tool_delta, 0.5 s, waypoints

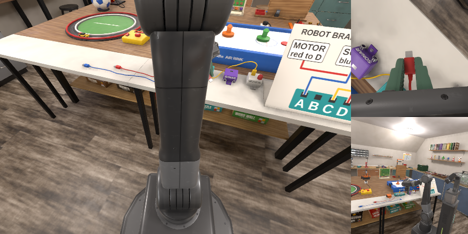R 137 373 565, 34 94 2, -83 31 -46, 16. Base. Camera 457, 0 75 66, 100 0 0

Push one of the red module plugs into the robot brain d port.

R468497480497461552484 B500500500
